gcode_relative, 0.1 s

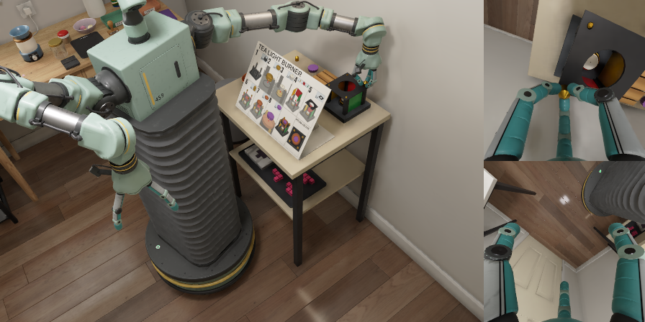R 389 -346 392, 0 0 -100, 0 100 0, 142, tips 0 -82 147, 71 41 147, -71 41 147. L 458 666 133, 0 0 -100, -82 -57 0, 13, tips 0 14 146, 12 -7 146, -14 -8 146. Base. Camera 1050 -594 1235, -49 45 -75, 75 65 -10

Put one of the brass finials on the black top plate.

T2 G91 G1 X0.3 Y0.2 Z-0.4 A0.4 B-0.1 C-5.9 S0.0
